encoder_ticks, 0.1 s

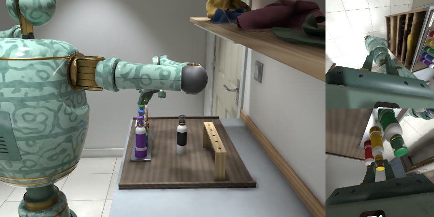R joints 83 84 -82 129 -100 67 140, 385 -262 175, 24 49 -84, -89 45 0, 24. L joints 110 74 -90 131 -101 104 26, 336 255 250, 0 -26 -97, 1 -97 26, 31. Torso joints 390. Base. Camera -759 -764 570, 89 32 -32, 34 -94 0
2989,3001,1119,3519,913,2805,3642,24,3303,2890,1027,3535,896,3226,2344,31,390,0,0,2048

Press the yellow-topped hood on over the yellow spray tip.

2987,3000,1118,3519,912,2803,3643,0,3303,2890,1026,3534,896,3226,2344,31,390,0,0,2048
